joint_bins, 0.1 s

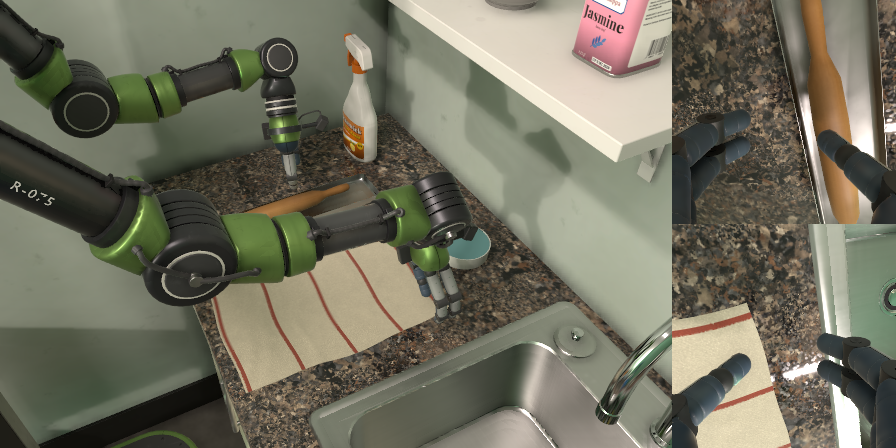R joints 2 30 55 28 -78 87, 674 -216 63, 11 -22 -97, -9 -97 21, 51, tips 0 -35 146, 12 33 147, -12 33 147. L joints 3 21 72 31 -101 71, 595 204 74, 10 12 -99, -31 -94 -14, 52, tips 0 35 145, 12 -34 146, -12 -34 146. Torso joints 834. Camera 262 -746 837, 30 67 -67, 90 -43 -3

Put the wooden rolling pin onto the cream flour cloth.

127 126 130 134 136 144 105 128 128 128 128 128 128 128 128 128 128 122 136 133 131 139 106 128 128 128 128 128 128 128 128 128 128
